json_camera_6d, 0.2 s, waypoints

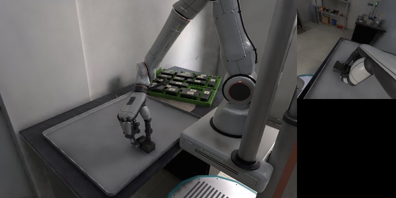R -25 167 844, 26 94 20, -71 33 -63, 22, tips 21 36 176, 21 97 178, 9 62 103, -15 57 92, -30 56 83. Camera 573, 0 -89 -46
{"arm": {"position": [-0.025, 0.167, 0.844], "rotation": [0.656, -0.024, -0.755, -0.707, 0.330, -0.625], "gripper": 0.022, "thumb": [0.021, 0.036, 0.176], "index": [0.021, 0.097, 0.178], "middle": [0.009, 0.062, 0.103], "ring": [-0.015, 0.057, 0.092], "little": [-0.030, 0.056, 0.083]}}

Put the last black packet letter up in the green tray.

{"arm": {"position": [-0.025, 0.167, 0.843], "rotation": [0.656, -0.024, -0.755, -0.707, 0.330, -0.625], "gripper": 0.006, "thumb": [0.025, 0.071, 0.165], "index": [0.027, 0.061, 0.165], "middle": [0.009, 0.062, 0.098], "ring": [-0.015, 0.057, 0.088], "little": [-0.029, 0.057, 0.079]}}
